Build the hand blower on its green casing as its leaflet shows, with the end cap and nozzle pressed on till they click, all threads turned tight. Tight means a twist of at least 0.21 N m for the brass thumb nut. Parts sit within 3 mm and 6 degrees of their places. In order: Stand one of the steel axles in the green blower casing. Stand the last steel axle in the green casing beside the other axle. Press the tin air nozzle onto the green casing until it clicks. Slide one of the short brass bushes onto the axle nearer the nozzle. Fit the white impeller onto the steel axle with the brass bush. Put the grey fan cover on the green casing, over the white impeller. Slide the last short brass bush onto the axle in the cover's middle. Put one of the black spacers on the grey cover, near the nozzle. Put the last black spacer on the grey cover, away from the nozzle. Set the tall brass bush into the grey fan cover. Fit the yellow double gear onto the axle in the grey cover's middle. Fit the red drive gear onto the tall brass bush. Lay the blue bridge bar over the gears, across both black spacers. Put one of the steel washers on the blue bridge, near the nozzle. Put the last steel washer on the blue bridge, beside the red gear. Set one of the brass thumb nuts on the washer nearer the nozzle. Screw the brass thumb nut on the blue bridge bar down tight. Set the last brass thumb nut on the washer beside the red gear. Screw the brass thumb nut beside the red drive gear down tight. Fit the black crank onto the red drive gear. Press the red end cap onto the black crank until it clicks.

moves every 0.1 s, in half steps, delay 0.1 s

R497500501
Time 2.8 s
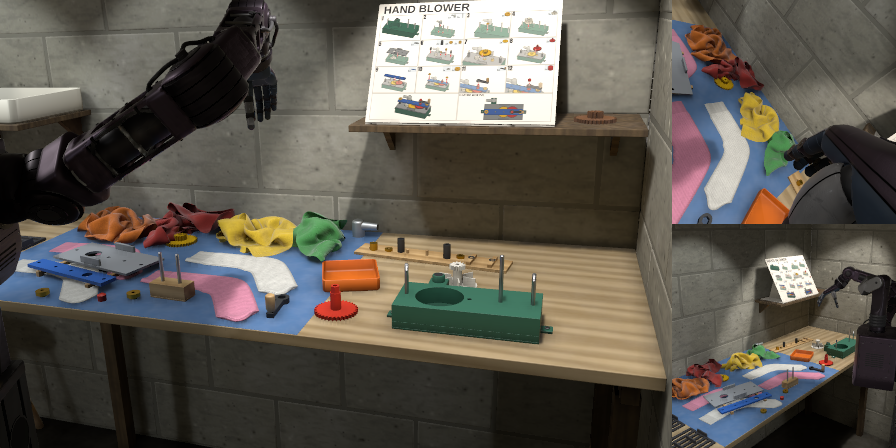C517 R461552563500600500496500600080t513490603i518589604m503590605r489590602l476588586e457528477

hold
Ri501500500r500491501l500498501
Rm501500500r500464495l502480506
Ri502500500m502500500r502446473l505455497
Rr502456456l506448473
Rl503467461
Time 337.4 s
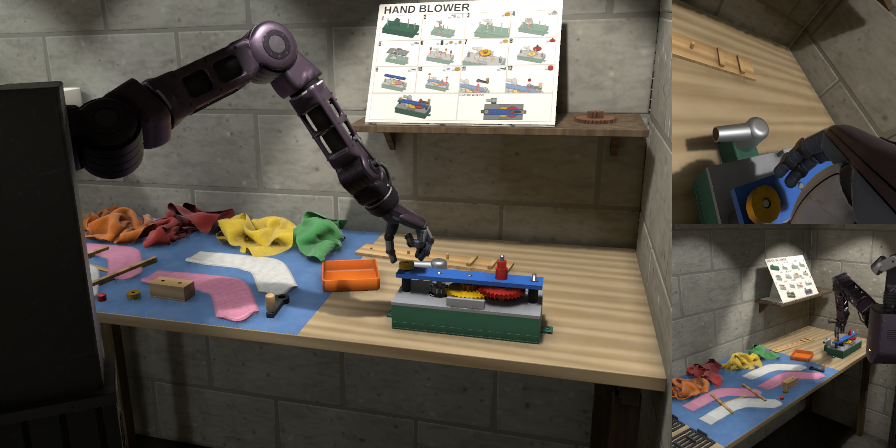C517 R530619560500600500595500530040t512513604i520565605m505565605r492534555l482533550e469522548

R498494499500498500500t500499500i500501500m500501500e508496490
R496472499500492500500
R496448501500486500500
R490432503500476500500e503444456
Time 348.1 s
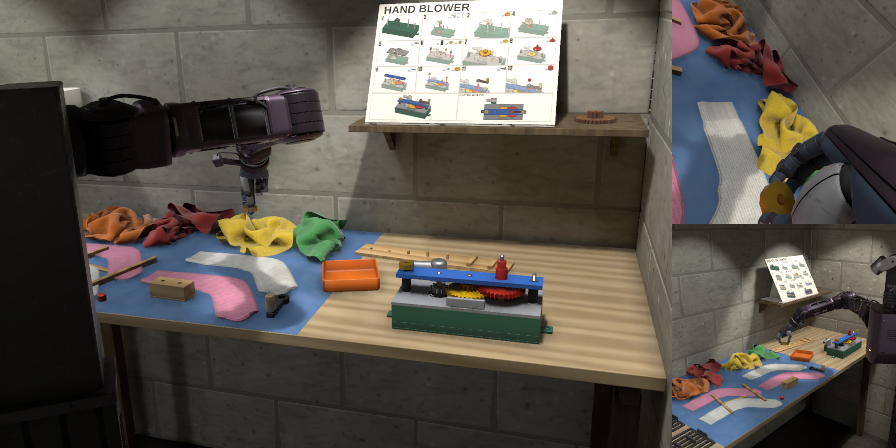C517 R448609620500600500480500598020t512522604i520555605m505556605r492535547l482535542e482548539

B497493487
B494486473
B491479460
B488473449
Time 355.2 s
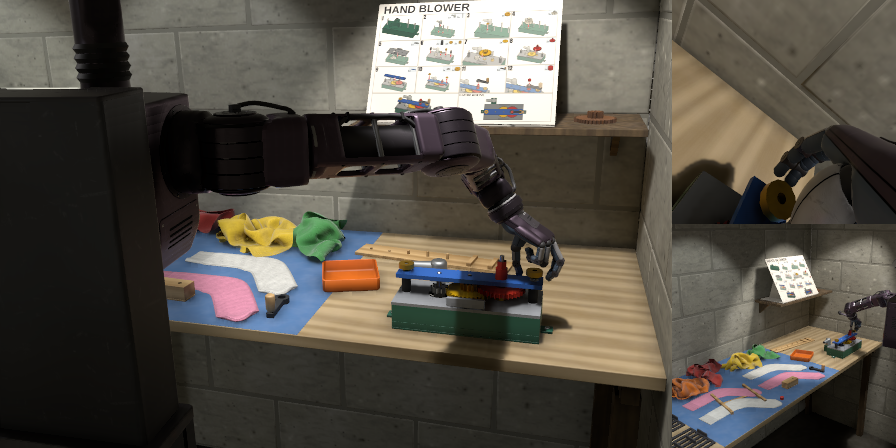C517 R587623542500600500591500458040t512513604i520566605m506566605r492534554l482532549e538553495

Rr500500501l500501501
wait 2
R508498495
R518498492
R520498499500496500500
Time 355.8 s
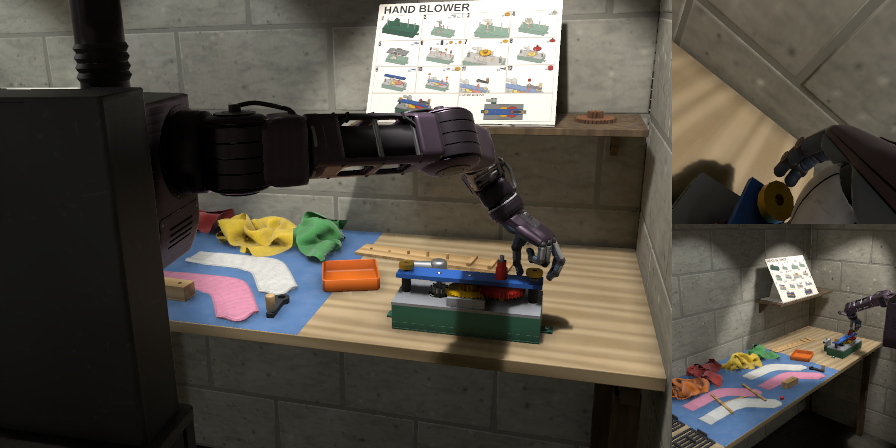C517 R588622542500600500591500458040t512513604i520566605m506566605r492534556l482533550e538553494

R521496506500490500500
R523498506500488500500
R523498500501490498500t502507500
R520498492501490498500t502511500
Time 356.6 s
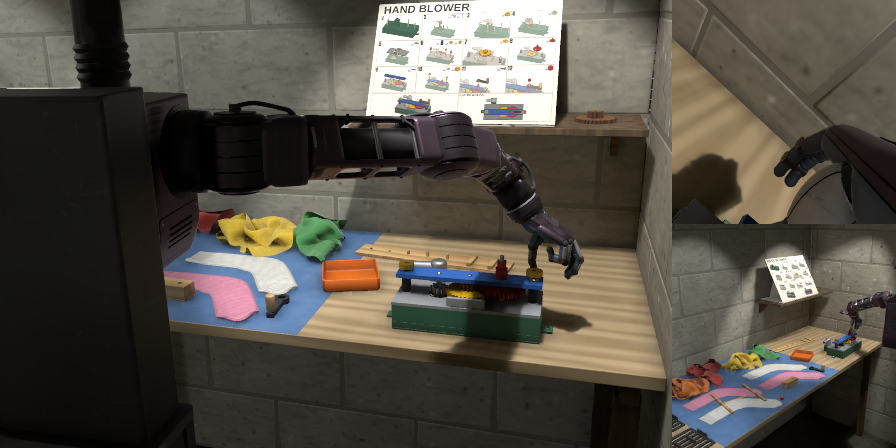C517 R595622542500600500596500471044t522509605i520566605m506566605r492534556l482533550e538554494

R486500474498488499500t486508499
R476500485500488500500t485499500
R472500501500486500500t489493500
R476500513498486499500t492489501
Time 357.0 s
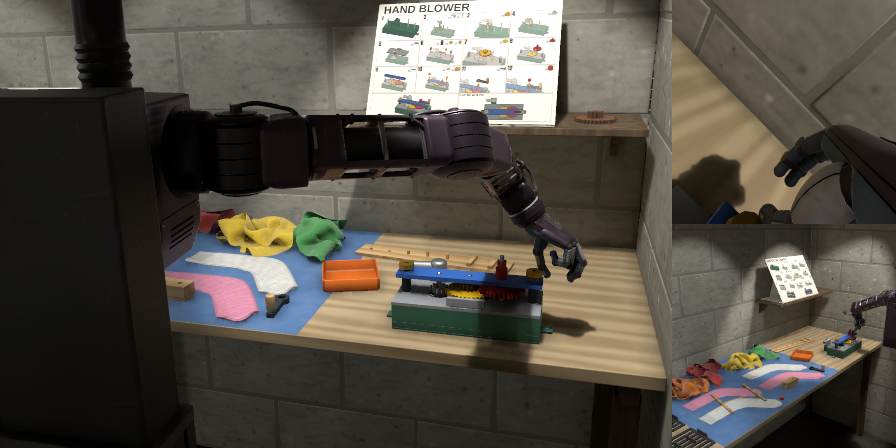C517 R595622538500600501597500477027t515527603i520566605m506566605r492534556l482533550e541552486

R481502519500488500500t497487501
R489500526500488500500t500486502
R497500526500488500500t503488502
R504500525500490500500t506491501
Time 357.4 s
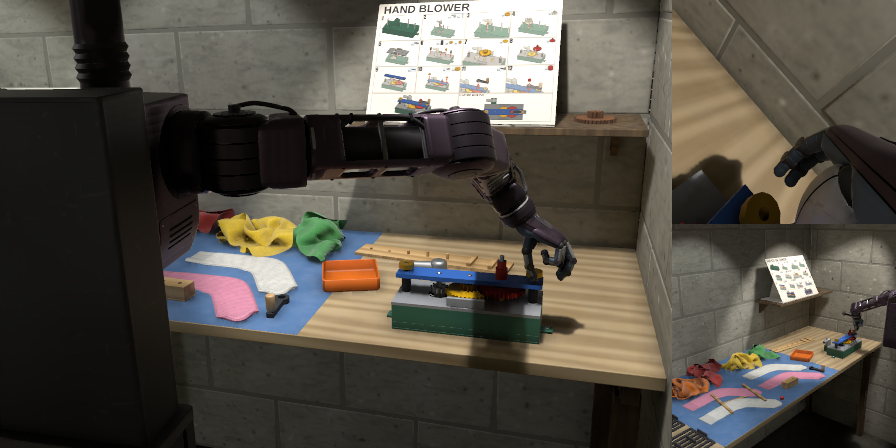C517 R591622541500600500599500488036t503517603i520566605m506566605r492534556l482533550e541552486

R512500521500490500500t510496501
R517498512501488498500t513501501
R520498503501488498500t514507501
R522500493500490500500t510511501
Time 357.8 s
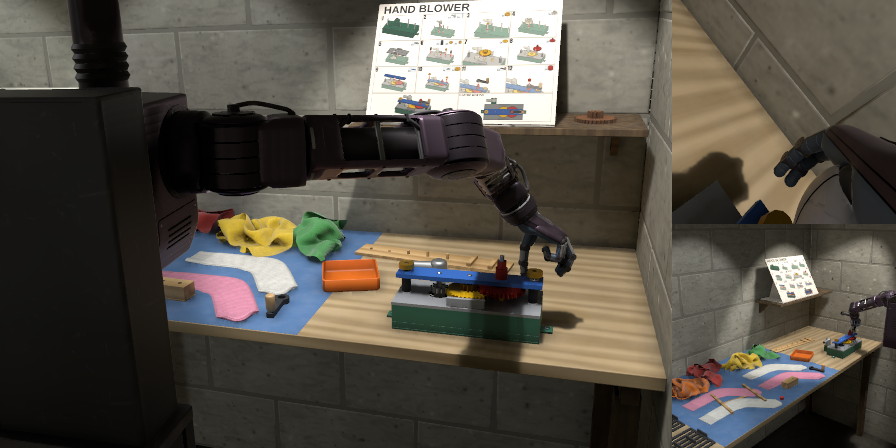C517 R592623545500600500600500495051t505502603i520566605m506566605r492534556l482533550e540553489

R518500485500490500500t504514500
R510500478501490498500t499516500
R501500475501490498500t497514500
R492500474498488499500t493512500
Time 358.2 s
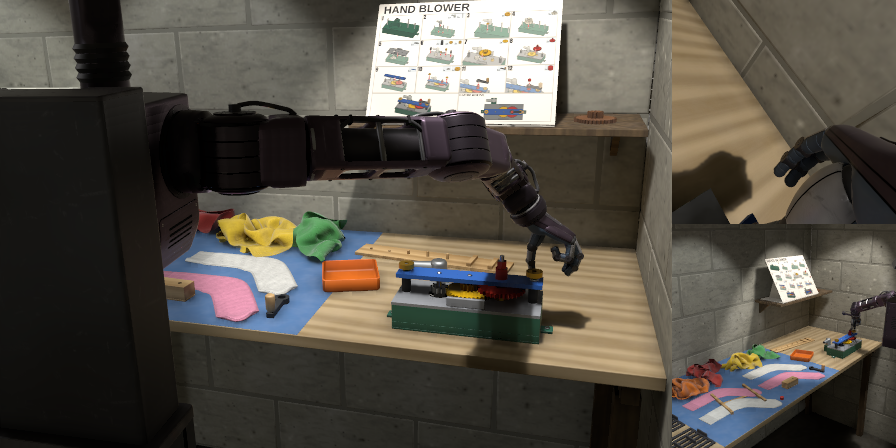C517 R596622544500600501600500504045t525508604i520566605m506566605r492534556l482533550e541553486

R486500474498488499500t488507500
R481500481500488500500
R476502489500488500500t483493502e504490482
R477502498498488499500t481485503
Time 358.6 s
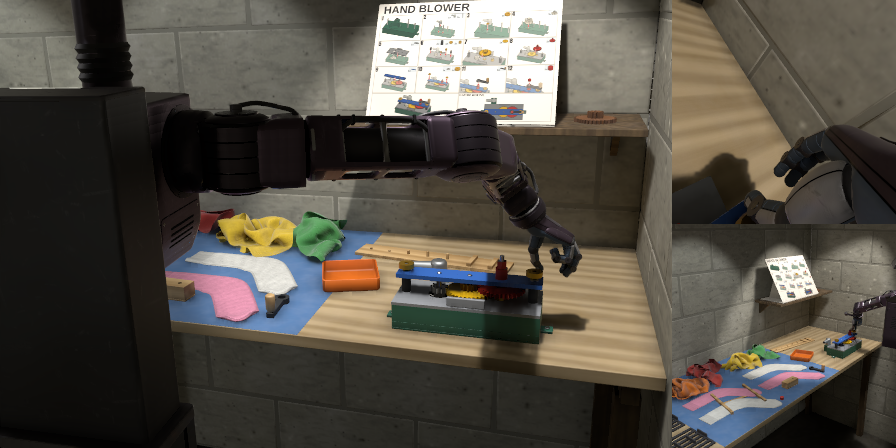C517 R594622542500600501599500512024t529529601i520566605m506566605r492534556l482533550e543552480

R478502507498486499500t480478504
R483502511498486499500t480472505
R489502513498488499500t476467503
R498502510498488499500t477463502
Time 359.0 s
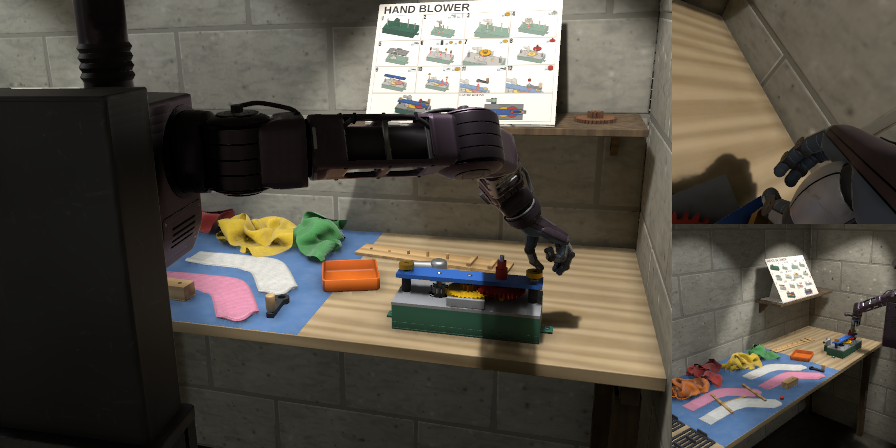C517 R592622545500600501598500521017t519536599i520566605m506566605r492534556l482533550e543551481

R505502508498488499500t479460500
R510504497497488501500t483459498
R510506489497488501500t485460495
R510506478498490499500t488462494
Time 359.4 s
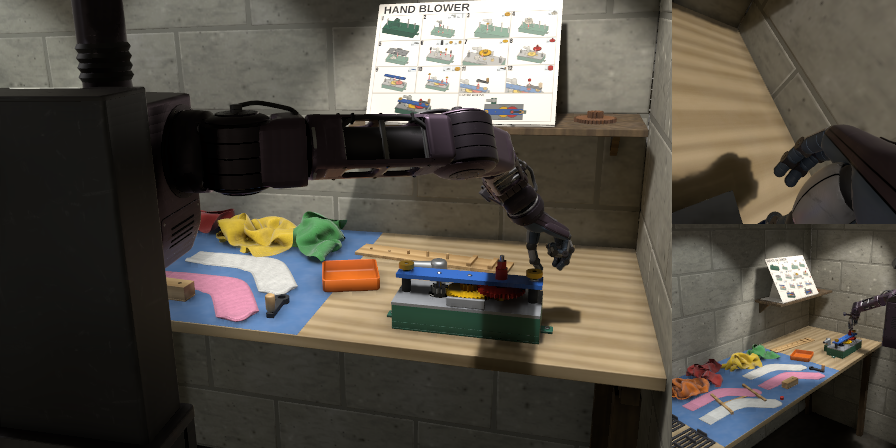C517 R594622549500600501596500529030t507524603i520566605m506566605r492534556l482533550e542552484

R505506470498490499500t489466494
R496508464498488499500t489470494
R488508464498488499500t488473494
R477508468498488499500t489473495
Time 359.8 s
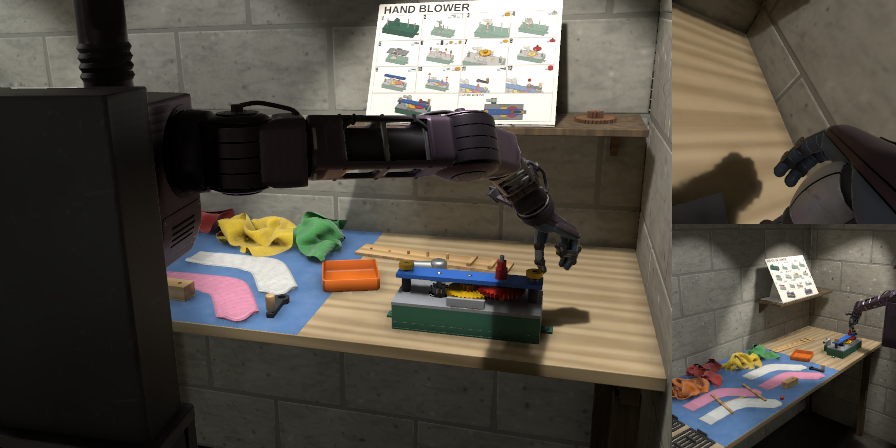C517 R597622546500600501593500536034t509519605i520566605m506566605r492534556l482533550e543552482

R477500487501488498500t507499500
R478500501500488500500t513516504
R478500507500488500500t512518503
R481500512500488500500t508513501
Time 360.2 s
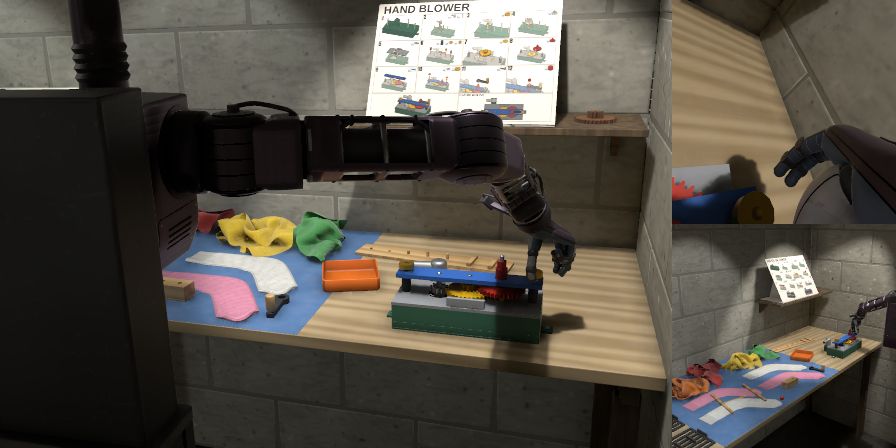C517 R593623542500600500590500543057t502496602i520566605m506566605r492534556l482533550e544552476

R485498518502488501500t504507500
R491498524502490501500t505507500
R499498525500490500500t505508500
R508500524500488500500t505510500
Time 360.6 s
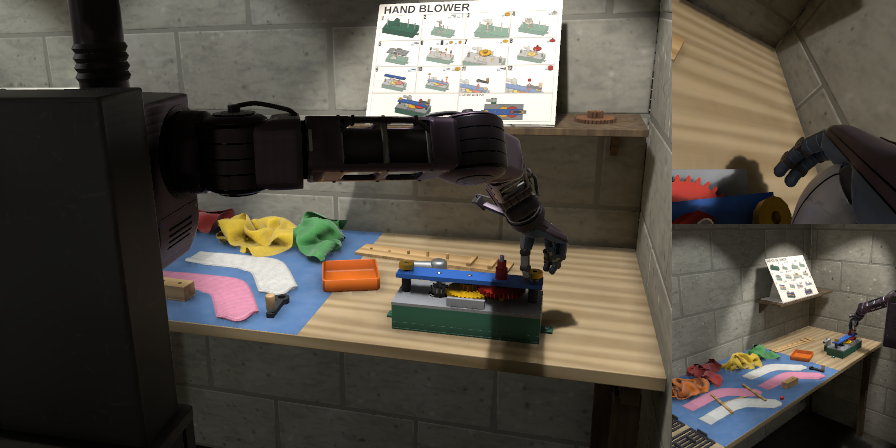C517 R590623545500600500585500552047t509506604i520566605m506566605r492534556l482533550e544552477

R517500517500490500500t504513500
R521500506500490500500t501515500
R520500497501488498500t497515499
R518498485501488498500t495511499
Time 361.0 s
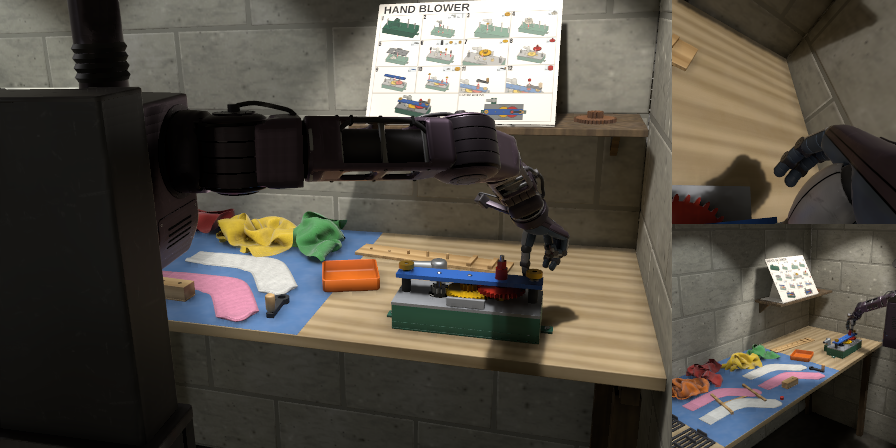C517 R592623550499600500581501559042t520511605i520566605m506566605r492534556l482533550e543553481

R513498477501490498500t493505499
R503500474500490500500t491499500
R492502474500488500500t489494501
R484502479500488500500t490488502
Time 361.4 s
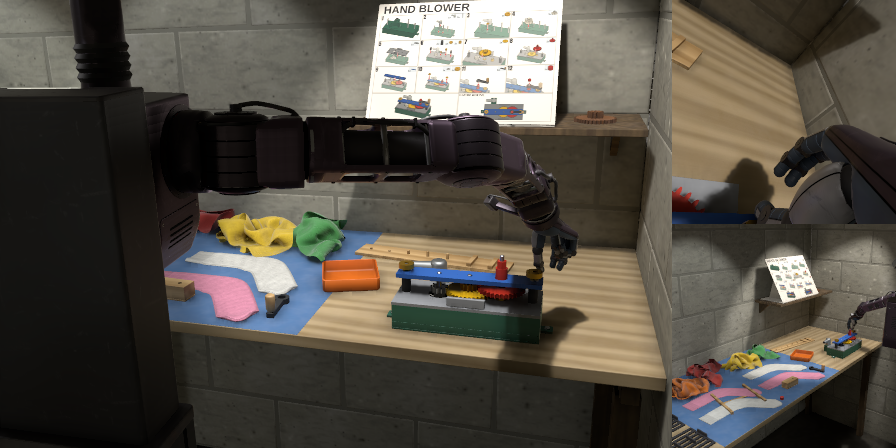C517 R595623547500600501576500565025t518528602i520566605m506566605r492534556l482533550e543553478

R476502485498488499500t492483503
R472500494498488499500t497479503
R470500502500490500500t501481502
R472500496t505486501
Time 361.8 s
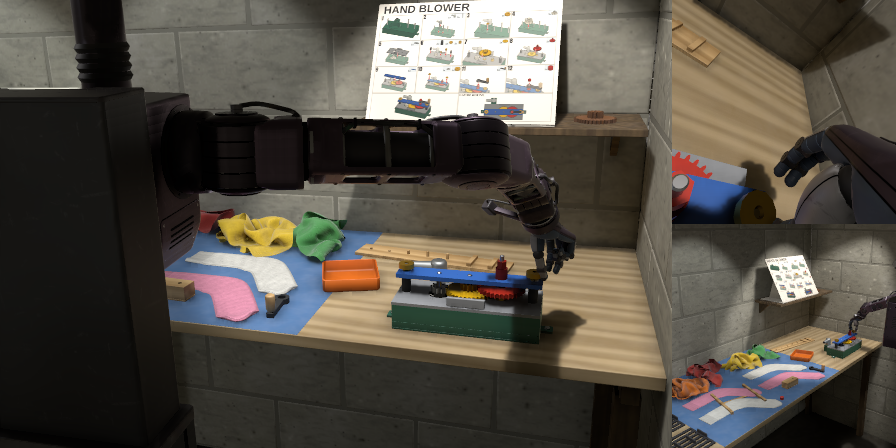C517 R592623544500600500570500572035t504518604i520566605m506566605r492534556l482533550e544553473

R475498487500498500500t508492500
R486498486t506502500
Rt504507500
hold
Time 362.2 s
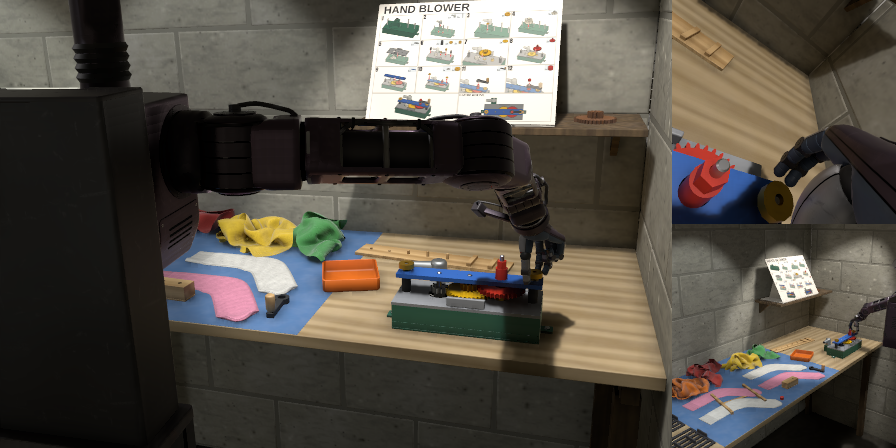C517 R587623542500600500568500574048t511506604i520566605m506566605r492534556l482533550e545552469

hold
hold
hold
R504498506
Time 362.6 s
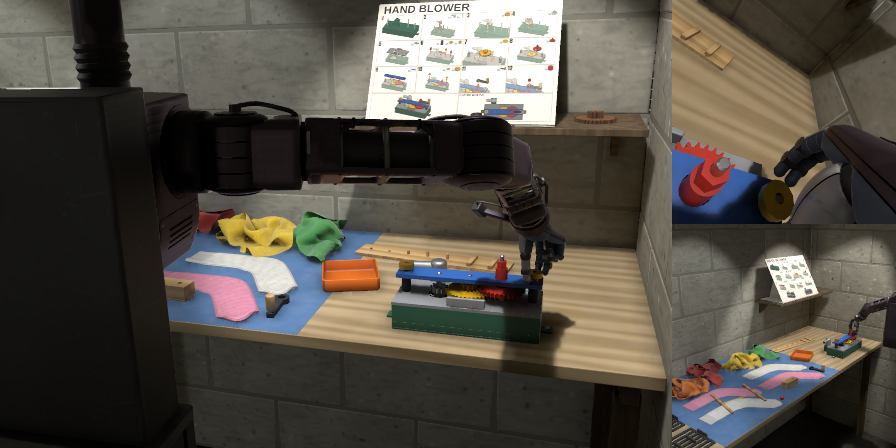C517 R587623542500600500568500574041t513512604i520566605m506566605r492534556l482533550e545552469

R509496516e498498525
R505498523e495494530
R498496523e497498526
R498496525t501505500e496504524
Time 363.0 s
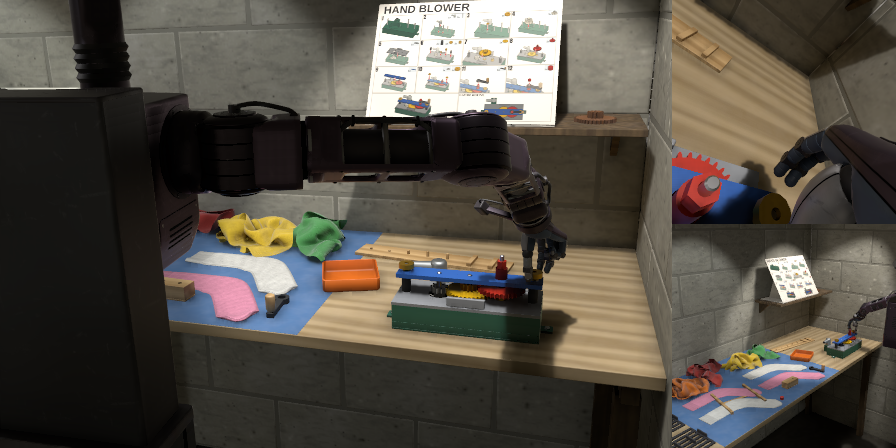C517 R589623545500600500568500574046t511507604i520566605m506566605r492534556l482533550e544552473

R504498525t501508500
R510500519t502511500
R517498512t500515499
R522498504t497517499
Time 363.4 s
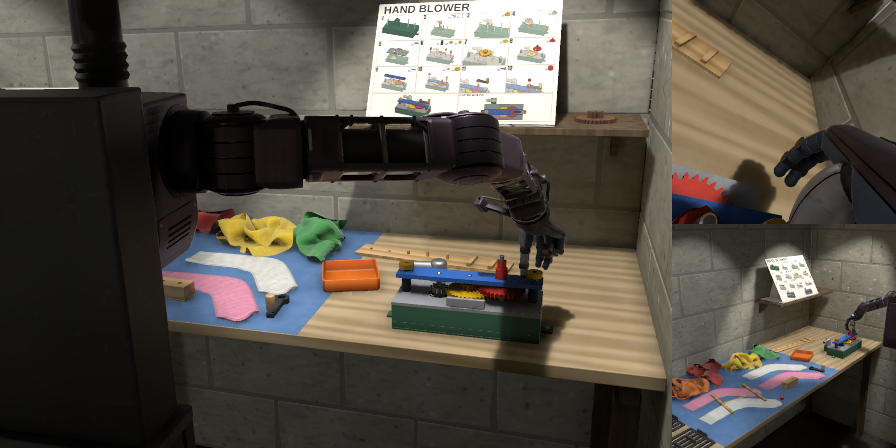C517 R589623549500600500568500574050t517504605i520566605m506566605r492534556l482533550e543552478

R523500495t494517499
R519500483t492512499
R513500475t490506499
R504500472t490499500
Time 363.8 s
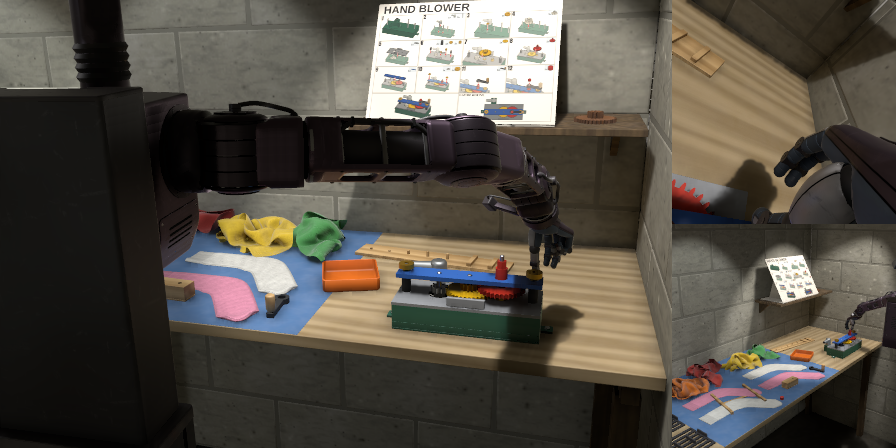C517 R594623549500600500568500573029t517524603i520566605m506566605r492534556l482533550e543554480

R492500474t491494500
R484500479t494490501
R478500486t497487502
R474500495t501485502
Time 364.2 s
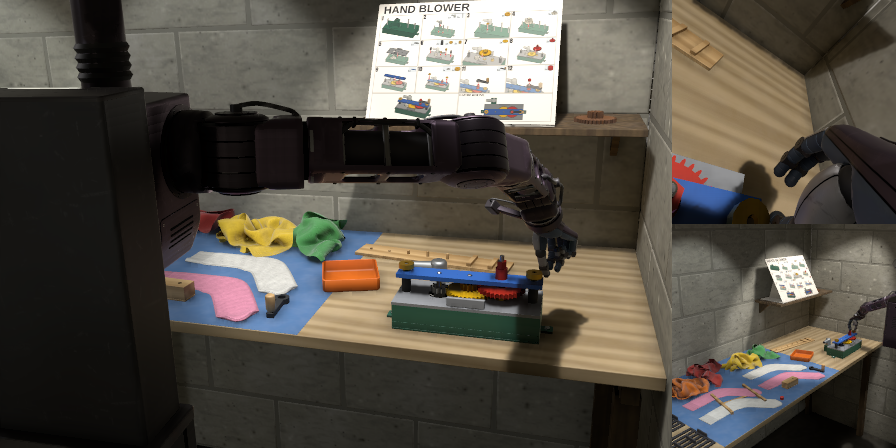C517 R593623545500600500568500574028t506525602i520566605m506566605r492534556l482533550e544553475

R473500503t503485502
R476500513t507488501
R482498519t510493501
R492498523t511498501
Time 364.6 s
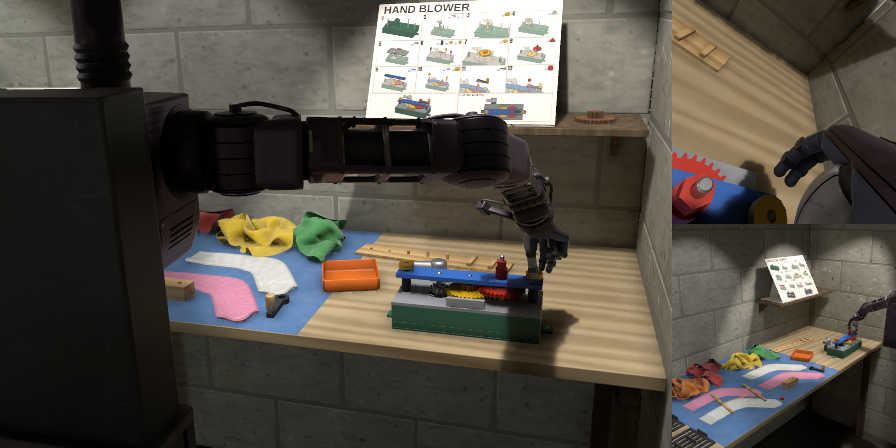C517 R589623545500600500568500574046t505507603i520566605m506566605r492534556l482533550e544552474

R500500523t511503501
R508500518t509507501
R514500514t505511501
R519498505t501514500
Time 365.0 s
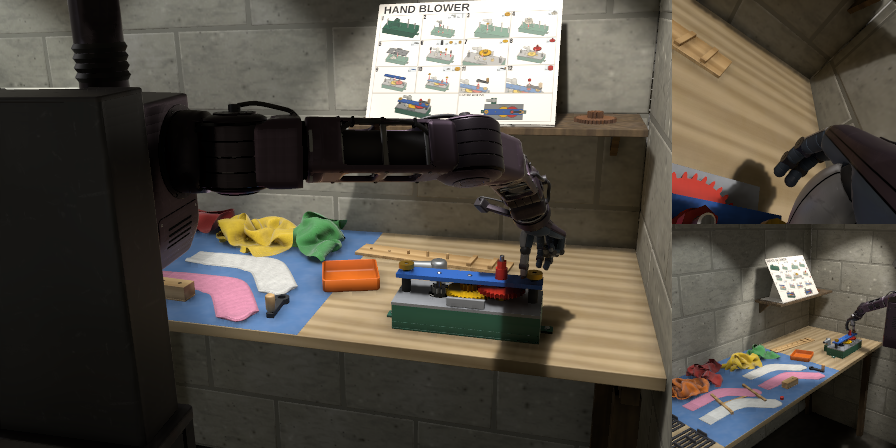C517 R590623549500600500568500574052t518501604i520566605m506566605r492534556l482533550e543553478

R521498495t498515500
R519500483t496513500
R515500476t493510500
R506502470t491504500
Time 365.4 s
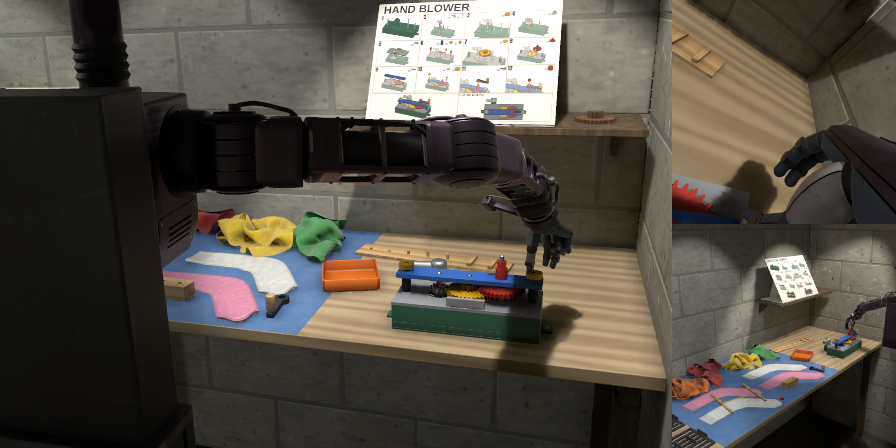C517 R593623550500600500568500574038t525516604i520566605m506566605r492534556l482533550e543554480

R496502471t489497501
R486502474t487490501
R478504479t485484502
R475504487t486478503e503490486
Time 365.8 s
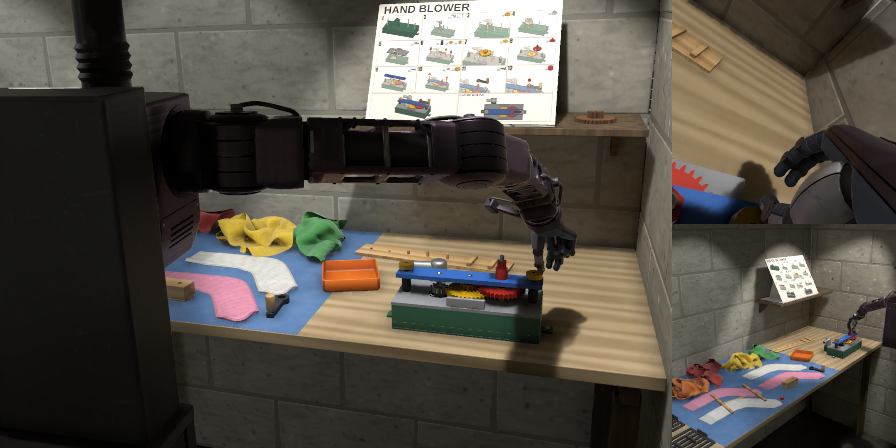C517 R593623546500600501568499573020t517533600i520566605m506566605r492534556l482533550e544553476

R472504494t489471504
R475504504t495466504
R478504509t498463503
R484504515t503461502
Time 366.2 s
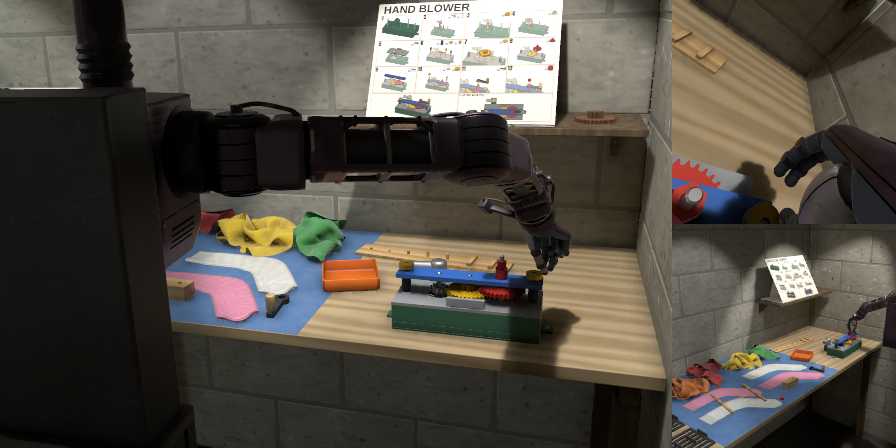C517 R591623546501600500568499574023t498530600i520566605m506566605r492534556l482533550e544552474

R490504516t510462501
R497504514t518468501
R505508508t522477501
R516510502t523490501
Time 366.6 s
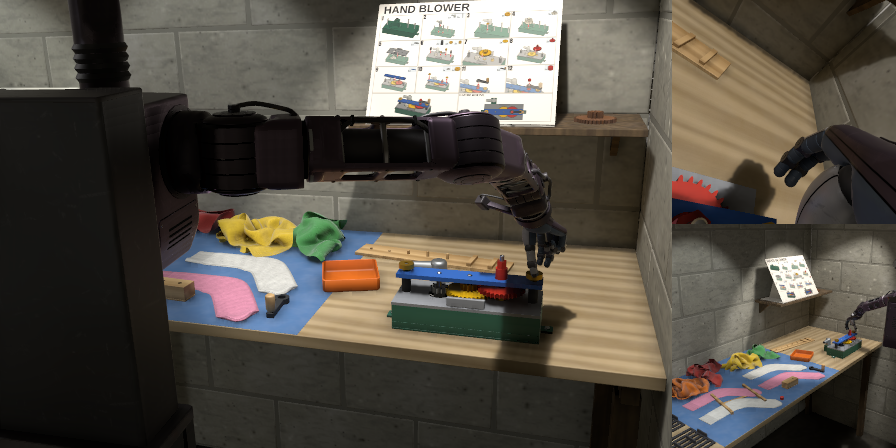C517 R590622550500600499567500574058t499495601i520566605m506566605r492534556l482533550e543552478

R518506496t520502501
R515502488t514511502
R510498484t507516502
R502498482t502518502
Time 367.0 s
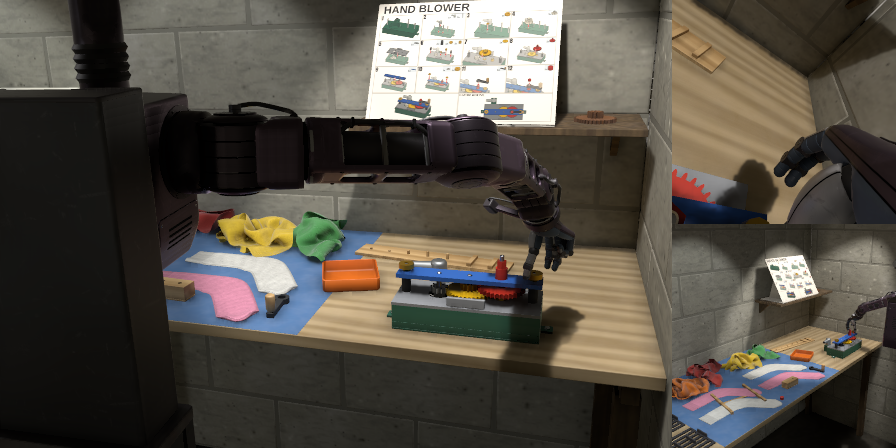C517 R593623548500600500568500574064t524490601i520566605m506566605r492534556l482533550e543554480

R497500484t496518501
R492500487t492516501
R486500491t490514500
R484502498t489513500
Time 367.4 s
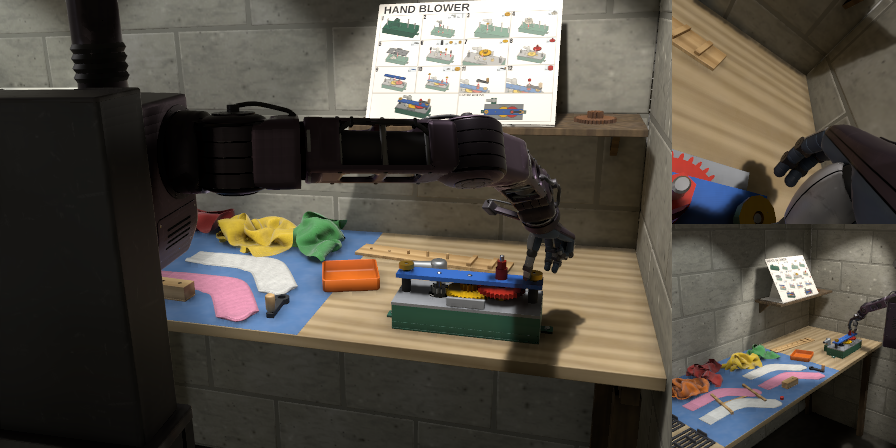C517 R592623545500600500568500574050t526503603i520566605m506566605r492534556l482533550e544553475

R482500504t490512500
R484500509t491511500
R490500516t492511500
R497500520t492512499
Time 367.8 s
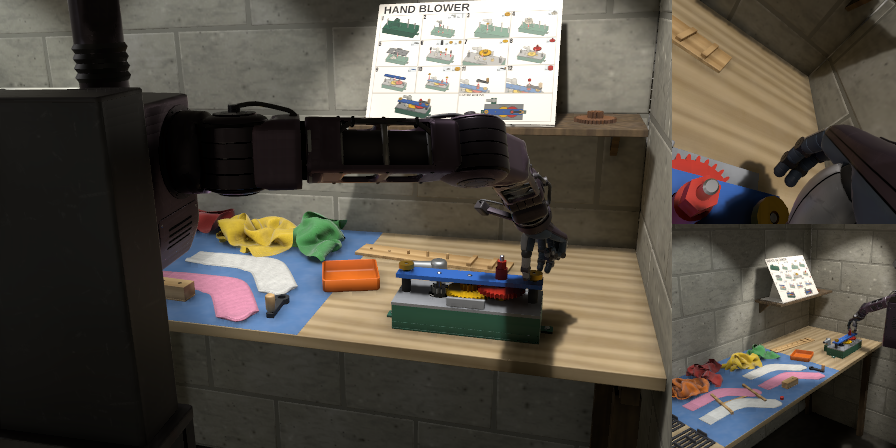C517 R589623546500600500568500574045t516508604i520566605m506566605r492534556l482533550e544552474

R503500522t494513499
R512500521t497516499
R519500518t499520499
R524500511t499524498
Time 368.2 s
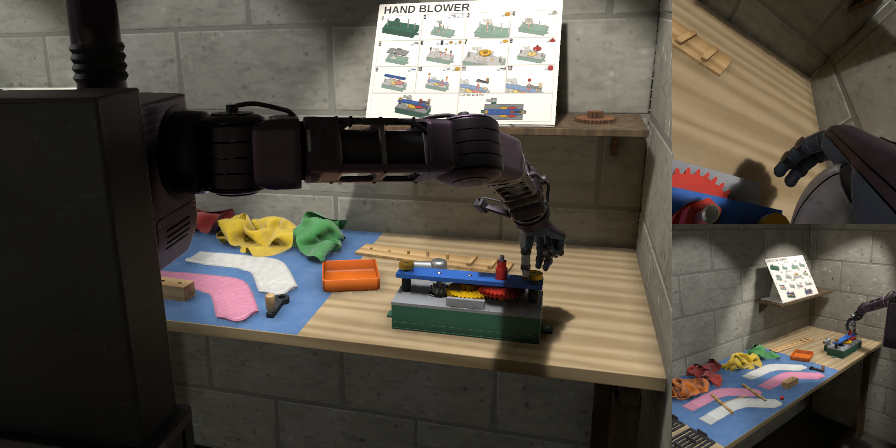C517 R589623548500600499568501573053t511500604i520566605m506566605r492534556l482533550e543553478

R526500505t498529498
R524502498t496532498
R522502491t493535497
R517502487t491537497
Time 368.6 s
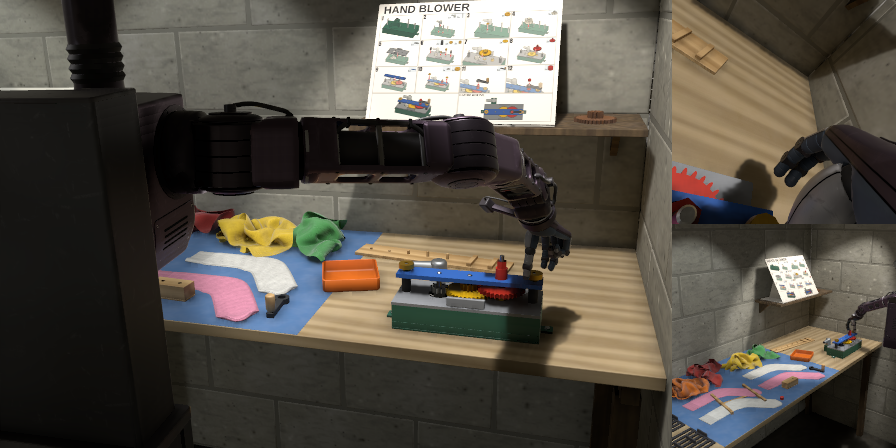C517 R592623547499600500568501573057t519496604i520566605m506566605r492534556l482533550e543554480

R510502484t490539496
R502502484t489539496e506490479
R496502488t488538495e503486480
R487502502t492534493
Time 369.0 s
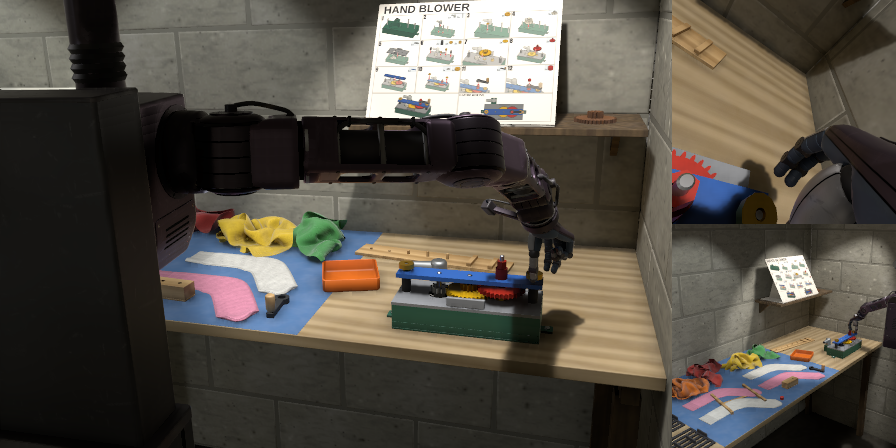C517 R592623543500600500568500573040t509513605i520566605m506566605r492534556l482533550e544553475

R478500509t500518495
R470494500t501506498
R471494487t503498501
R476496489t506491503
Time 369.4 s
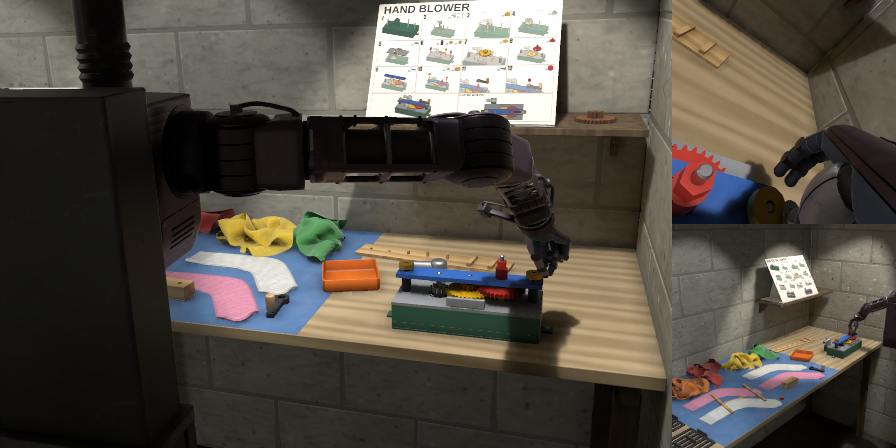C517 R589624543500600500568500573014t501539598i520566605m506566605r492534556l482533550e545551472

Rt507484505
Rt510481506
Rt512483504
Rt513487503
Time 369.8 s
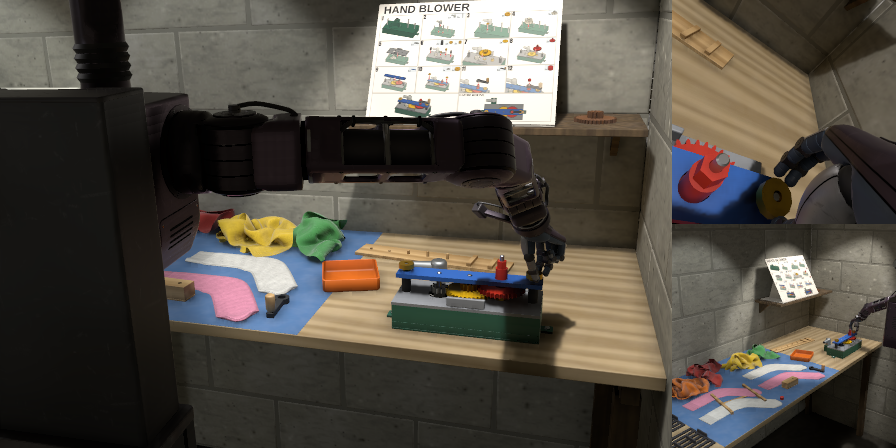C517 R587623542500600500568500574029t503525602i520566605m506566605r492534556l482533550e545551470

R498494499
R499488497t501497500
R495488496
R493494495
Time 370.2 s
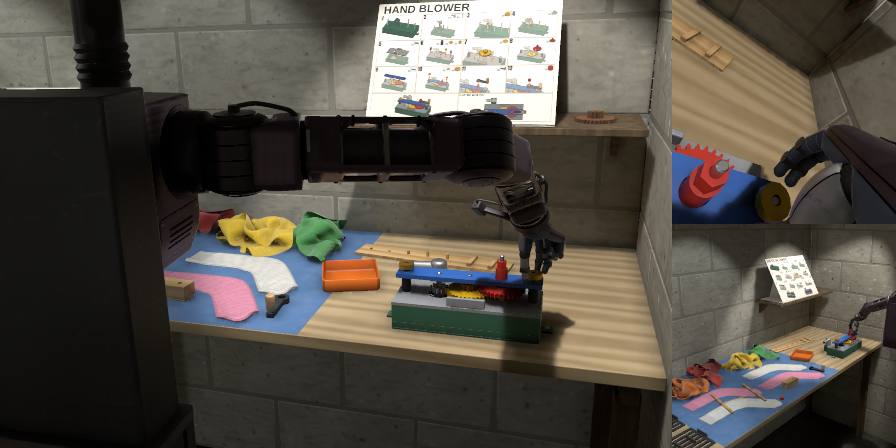C517 R587622542500600500568500574041t515513604i520566605m506566605r492534556l482533550e545551469

R494502498
R499510502
R501510503
hold
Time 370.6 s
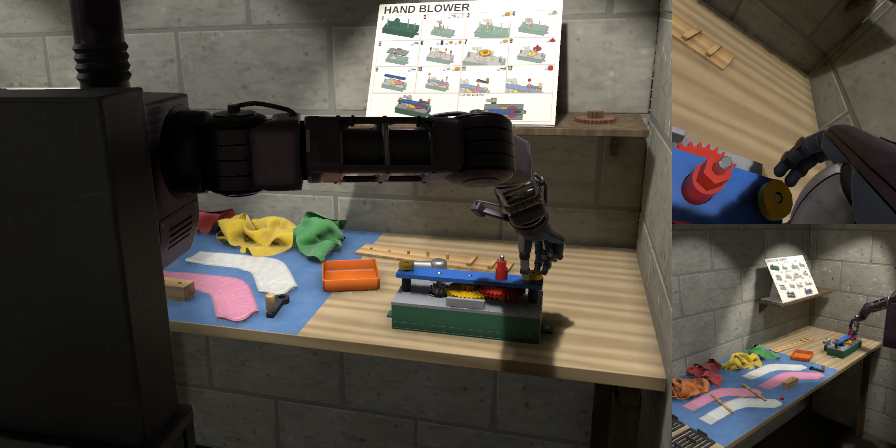C517 R587623542500600500568500574041t513513604i520566605m506566605r492534556l482533550e545551469

hold
R498498499500502500500t499503500i500498500m500498500
R498500499500504500500t499505500i500495500m500495500
R497500501500504500500
R496498501500504500500t500504500i500496500m500495500
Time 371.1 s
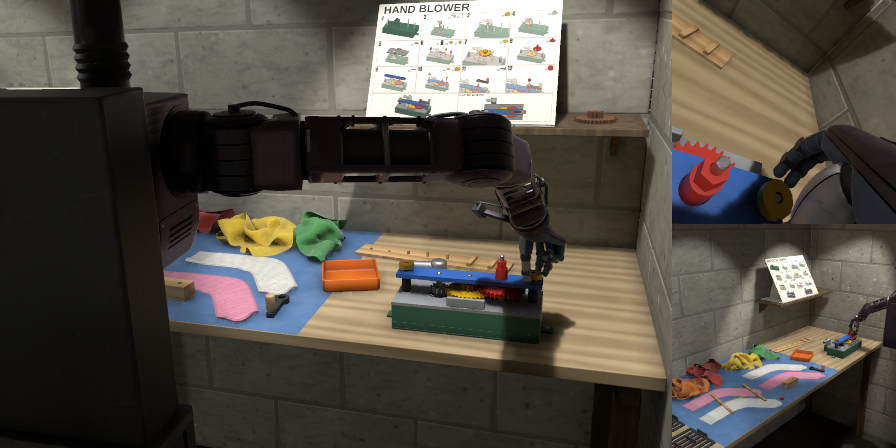C517 R587624542500600500569500573037t513515604i520564605m505564605r492534556l482533550e545551470

R496498499500506500500t500504500i500496500m500495500
Ri500496500m500495500
R498498499501504498500t500503500i500496500m500495500
R498498499500508500500t500503500i500496500m500499500
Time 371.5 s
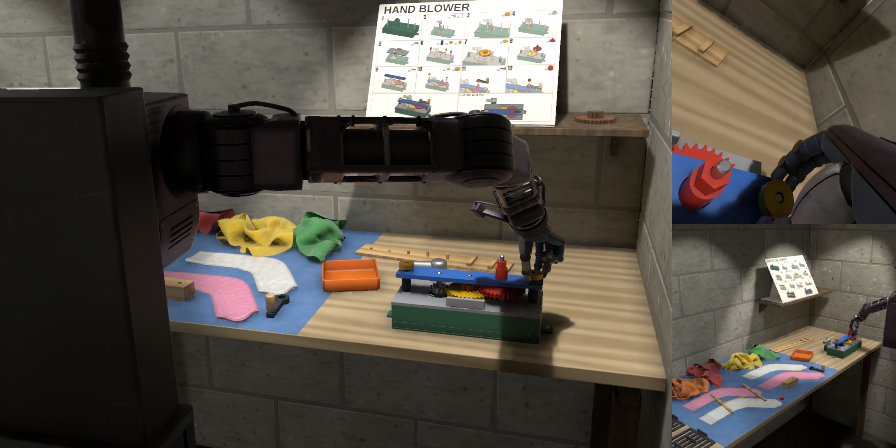C517 R587624542500600500571500570026t512519604i520559605m505558605r492534556l482533550e545551470

R496500499500518500500t500499500i500496500m500501500
R496500499500530500500t501506499i499498500m500496499
R496498499500536500500t502519494i498492497m499490496r500500498l500500498
R498498499500536500500t503525492i498489496m499487495
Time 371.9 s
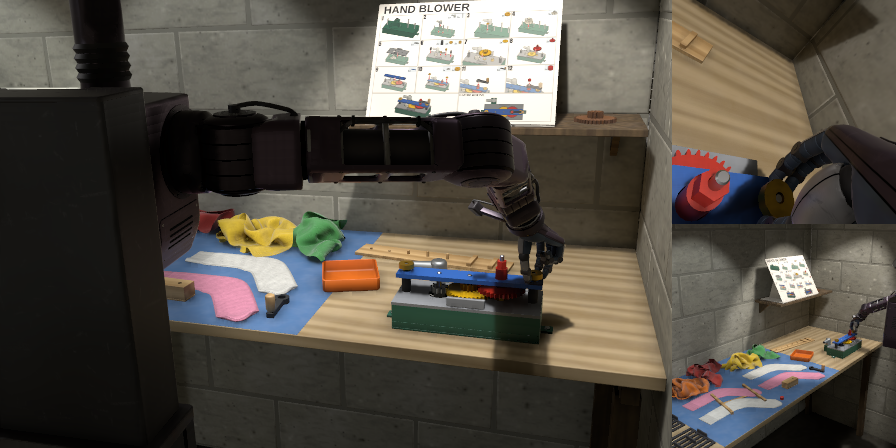C517 R587624542500600500580500560025t512520604i520557606m506558605r492534556l482533550e545551471

R498498499500536500500t503523492r500500497l501500498
R498498499500538500500t503524492i499488497m500488496l501500498
R496498499501538498500r500500498
R496498499499536497500t504525491i498487496m500488495r500500498l500500498e495498526
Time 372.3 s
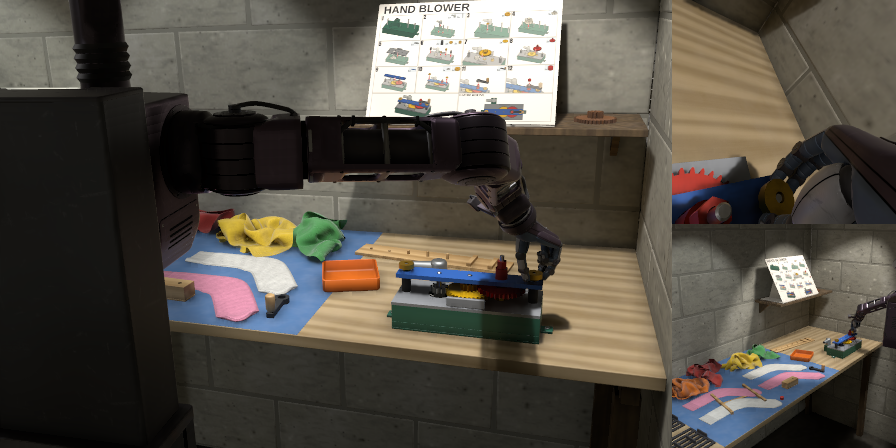C517 R587624542500600501593500536021t512522604i520556605m505555605r492534553l482533548e544552475

R496498499498536499500m499487495r500500498l500500498
R498498499500538500500t504526490m499486494r500500498
R498498499500536500500i498486495r500500498l500501498
R496498499500536500500t504527489r500500498
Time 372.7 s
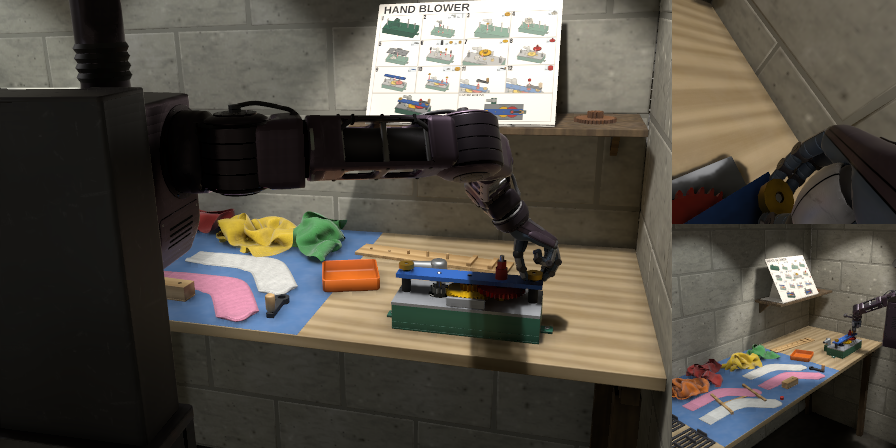C517 R587624542500600500600500508020t512522604i520556605m505555605r492534551l482533545e543552481

R496498499500536500500t504528489i498485495r500501498l500501498
R496498499500536500500t504528488m500486494
R496498499500538500500t504529488r500501499l500501499e486500538
R496498499500534500500r500501499
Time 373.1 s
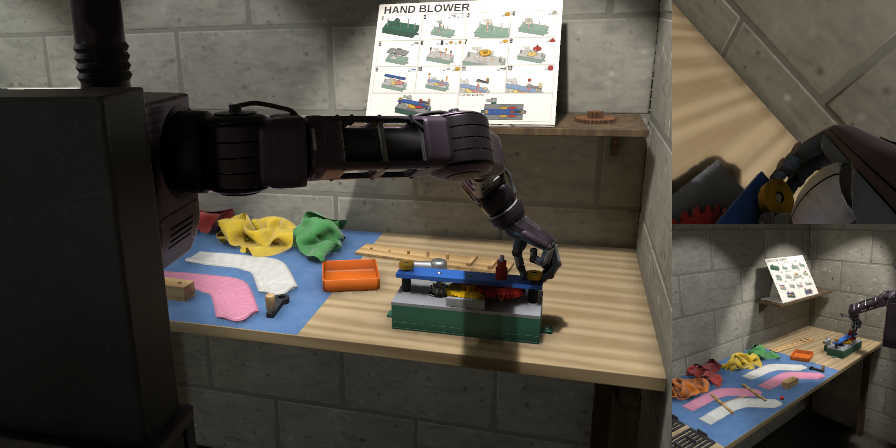C517 R587624542500600501598500481020t512523604i520556605m505555605r492534548l482534543e541553487

R496498499500520500500t504531486i498483494m500484493
R496498499500508500500t505532485r500501499
hold
Rm498483492
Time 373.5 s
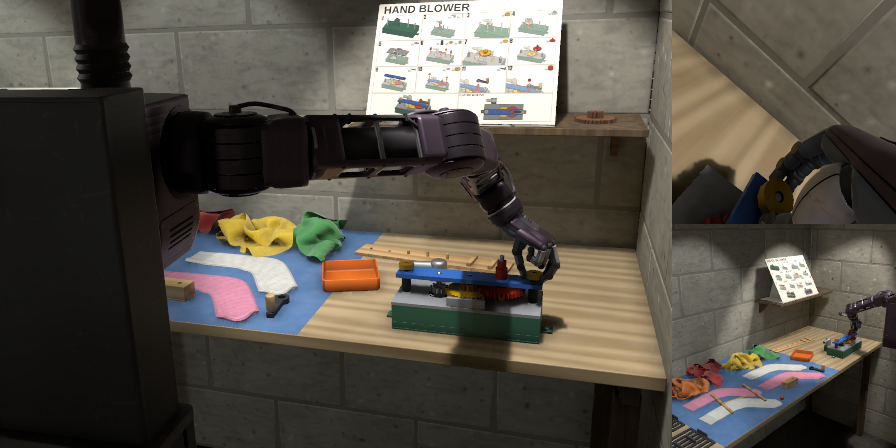C517 R587624542500600501594500465020t512523604i521556605m506555605r492535547l482535543e539553492

Rt504524491i497487496m498487495
R500498500500496500500t501509498i499495499m500495499
R500498500500492500500t500499500i500501500m501501500
R500498500500490500500t500497500i501503500m501503500
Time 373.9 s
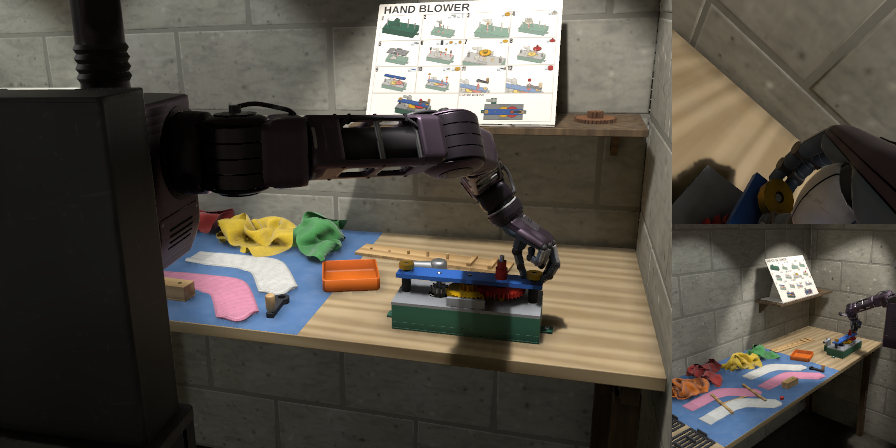C517 R587624542500600500594500467022t512522604i521556605m506556606r492536547l482535543e539553492

R497498501500490500500t500496500i500505500m501505500
R497498501500492500500t500491500i500510500m500511499r500499503l500498502
R498498499500490500500t501492500i499507500m499511499l501498503
R499498497500482500500t501495500m499505499r500499506l500499504
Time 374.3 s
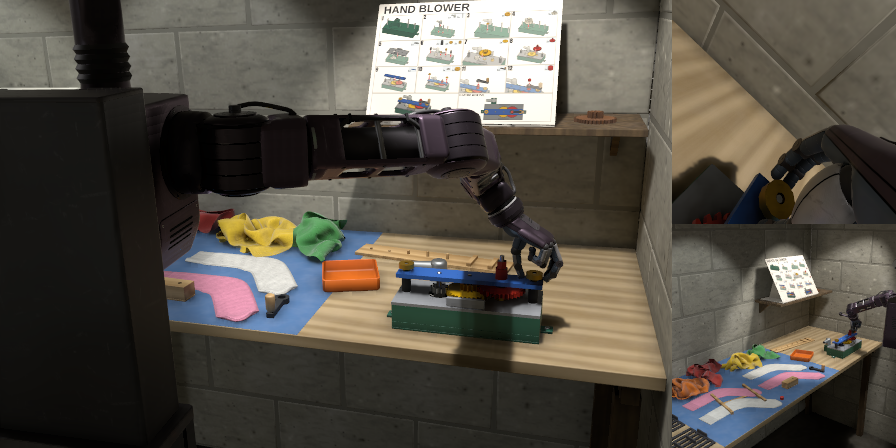C517 R587624543500600500596500473036t512515604i521564605m507564605r492535548l482534544e540553490

R499498497500472500500t501499500m499500500l500500502
R496500499500448500500t500501500r500500502l500500501
R498498499500426500500r500500502l500500501
R499498497500416500500
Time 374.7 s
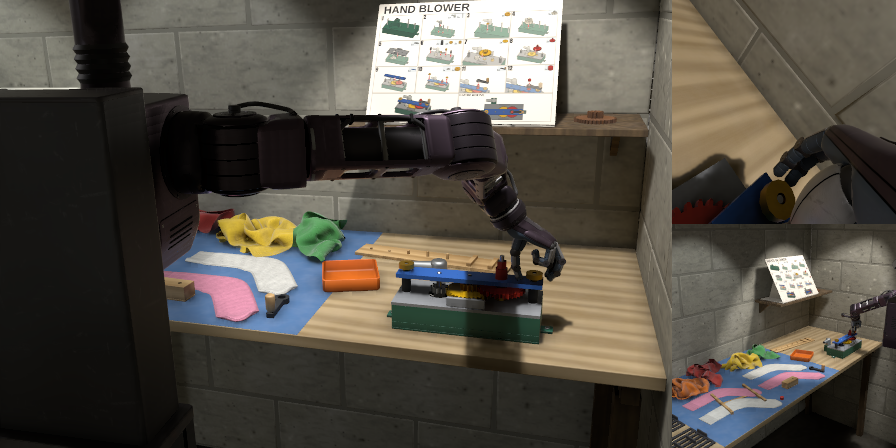C517 R587624542500600500600500504041t513513604i520566605m505566605r492534553l482533547e542552484

R497498497502414501500l500500501
R496498499502414501500r500500502l500500501e509494457
R498498499502422501500t500505500i500495500m500495500l501499503
R500496500503450499500
